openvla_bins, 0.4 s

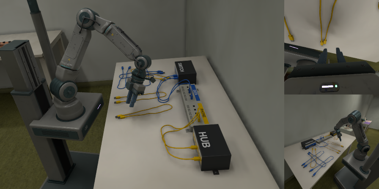R -62 45 1266, -30 90 31, 50 43 -76, 30. Base. Camera 816, -8 -84 -54

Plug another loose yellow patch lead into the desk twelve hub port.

100 154 153 136 182 154 69 128 128 128
